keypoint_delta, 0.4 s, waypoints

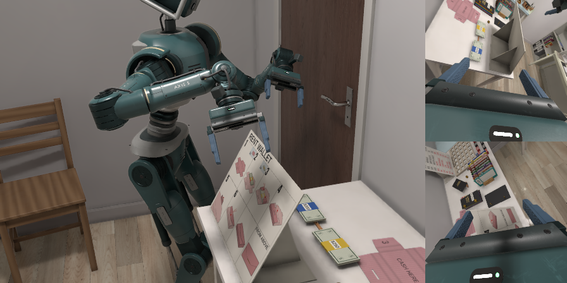R 44 473 1000, 16 73 -67, -98 21 -1, 110. L 219 528 1532, -10 51 -85, -93 -35 -10, 110. Base. Camera 828, -2 40 92, 100 6 0

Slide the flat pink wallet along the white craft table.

R500500500 L424596393525611558540534568 B500500500
